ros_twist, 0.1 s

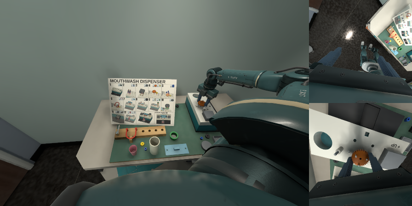R 337 -610 159, 0 0 -100, -100 6 0, 47. L 392 278 620, 0 0 -100, 0 -100 0, 110. Base. Head -35 42. Camera 98 -48 621, 61 -43 -67, -57 -82 0

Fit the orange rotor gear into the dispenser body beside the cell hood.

right_twist: {linear: {x: 0.000, y: -0.001, z: -0.031}, angular: {x: 0.00, y: 0.00, z: 0.00}}
right_gripper: {position: 0.037}
left_twist: {linear: {x: 0.000, y: 0.000, z: 0.000}, angular: {x: 0.00, y: 0.00, z: 0.00}}
left_gripper: {position: 0.110}
cmd_vel: {linear: {x: 0.000, y: 0.000}, angular: {z: 0.00}}
head: {pan: 0.00, tilt: 0.00}
